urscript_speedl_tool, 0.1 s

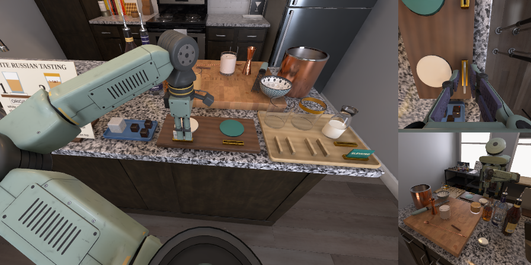R -46 363 369, 0 100 0, -9 0 -100, 22. Base. Head 5 45. Camera 428, 0 71 71, 100 0 0

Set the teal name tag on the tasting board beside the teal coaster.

speedl(in_tool([0.001, 0.000, -0.028, 0.00, 0.00, 0.00]), a=5)
rq_move(208)
set_base([0.000, 0.000, 0.00])
set_head([0.00, 0.00])
